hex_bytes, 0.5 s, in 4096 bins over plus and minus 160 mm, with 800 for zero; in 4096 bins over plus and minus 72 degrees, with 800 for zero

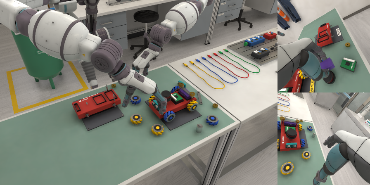R 11 579 611, -1 100 0, 99 1 -17, 119, tips 21 -14 152, 33 129 154, 9 130 155. L 5 693 947, -2 100 1, 69 1 72, 30, tips 22 -32 153, 34 -82 154, 9 -82 155. Base. Camera 780, -1 64 77, 100 1 0

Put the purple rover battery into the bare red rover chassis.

80080080080080080000080080080080080080080080080093A1E97197E1814935DFF800800800800800800800800800800800800
